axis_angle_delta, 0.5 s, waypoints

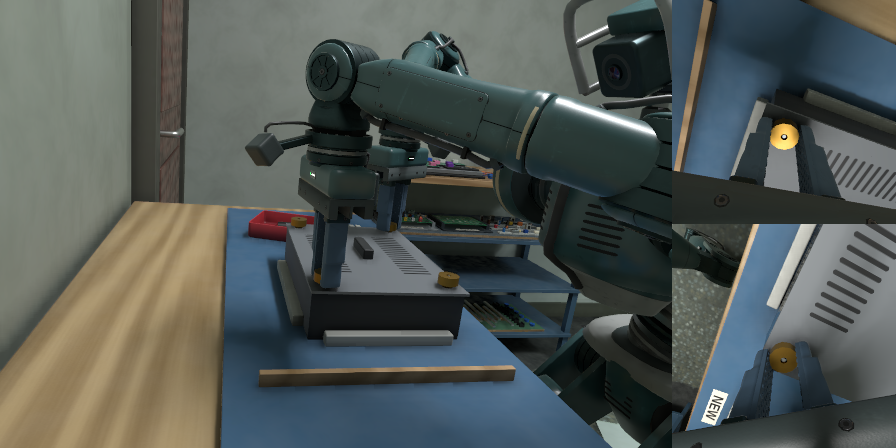R 384 -100 89, 0 0 -100, 79 61 0, 22. L 533 134 88, -1 0 -100, 13 -99 0, 23. Base. Camera 648 643 272, -22 -94 -24, -97 20 10

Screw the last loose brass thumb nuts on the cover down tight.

right position: 0.0 -0.2 0.0; rotation: -0.01 0.01 -1.00 41.5; gripper: 0.0
left position: 0.1 0.0 0.1; rotation: 0.00 0.00 -1.00 41.8; gripper: 0.0
base: 0.0 0.0 0.0
